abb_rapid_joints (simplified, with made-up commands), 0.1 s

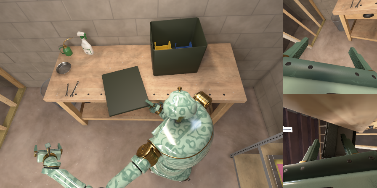R joints 10 25 -57 96 40 63 27, 431 -70 31, 85 29 44, 42 14 -90, 58. L joints 53 94 -29 80 -92 60 -76, 516 642 321, 84 0 -54, -38 -71 -59, 110. Torso joints 328. Camera -69 326 1327, 39 -29 -87, -68 -73 -6
T_ROB_R: MoveAbsJ [9.6,25.2,-57.2,96.1,40.5,62.6,26.7], v10, fine, tool0;
T_ROB_R: g_MoveTo 57.7;
T_ROB_L: MoveAbsJ [52.8,94.1,-29.1,80.1,-92.5,59.6,-76.3], v10, fine, tool0;
T_ROB_L: g_MoveTo 110.0;
Set_torso [328.0];

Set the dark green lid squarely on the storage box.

T_ROB_R: MoveAbsJ [9.4,25.1,-57.0,96.2,40.5,62.7,26.4], v10, fine, tool0;
T_ROB_R: g_MoveTo 19.5;
